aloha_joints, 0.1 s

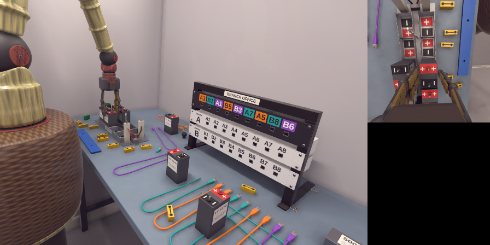R joints -26 13 37 100 0 29 126, 473 220 99, 0 0 -100, -99 17 0, 55. Torso joints 312. Base. Camera -89 -748 440, 73 60 -33, 65 -75 9
[-0.461, 0.228, 0.651, 1.749, -0.001, 0.508, 2.206, 0.42, 0.312, 0.000, 0.000, 0.000]

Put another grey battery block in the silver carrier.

[-0.458, 0.201, 0.634, 1.759, -0.002, 0.542, 2.204, 0.49, 0.312, 0.000, 0.000, 0.000]
